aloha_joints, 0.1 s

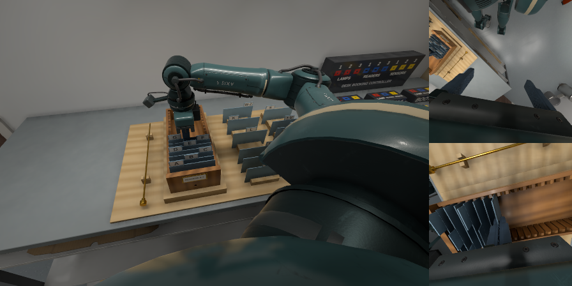R joints 67 61 -65 108 -99 97 -11, 432 -298 111, 0 1 -100, 82 -57 0, 1. L joints 164 32 -117 89 -31 110 -128, 310 167 513, 0 0 -100, 0 100 0, 110. Torso joints 427. Base. Head -46 44. Camera 86 -59 498, 49 -52 -70, -72 -69 0
[2.864, 0.558, -2.047, 1.548, -0.535, 1.923, -2.230, 1.00, 1.166, 1.073, -1.141, 1.892, -1.725, 1.688, -0.196, 0.01, 0.427, 0.000, 0.000, 0.000, -0.808, 0.773]

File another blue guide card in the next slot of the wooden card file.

[2.864, 0.558, -2.047, 1.548, -0.535, 1.923, -2.230, 1.00, 1.168, 1.070, -1.143, 1.890, -1.725, 1.693, -0.195, 0.10, 0.426, 0.000, 0.000, 0.000, -0.808, 0.773]
